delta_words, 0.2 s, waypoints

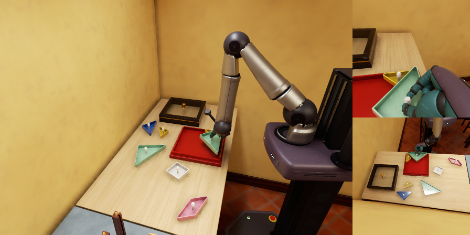R 189 734 1006, -38 85 37, 70 0 71, 3, tips 16 34 124, 16 59 126, 7 45 62, -10 43 56, -22 42 50. Base. Camera 834, -1 52 85, 100 2 0

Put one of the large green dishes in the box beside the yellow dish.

R down 7 near 1 tipnear 1 cw 1 tipright 2 close 3t501510497i501490497m500500501r500500500l501499501 B500500500
